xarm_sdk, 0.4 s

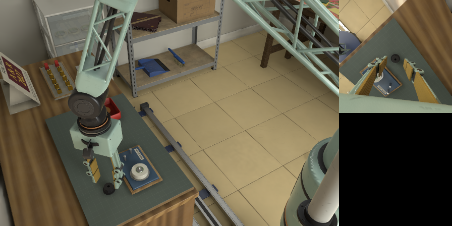R 456 576 82, 0 0 -100, 73 68 0, 66. Camera -187 709 921, 65 -37 -67, -50 -87 0
arm.set_servo_cartesian([456.4, 575.7, 82.1, 179.9, 0.1, 132.9])
arm.set_gripper_position(317)

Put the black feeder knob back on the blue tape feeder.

arm.set_servo_cartesian([456.3, 575.3, 75.1, 179.8, 0.0, 132.8])
arm.set_gripper_position(230)
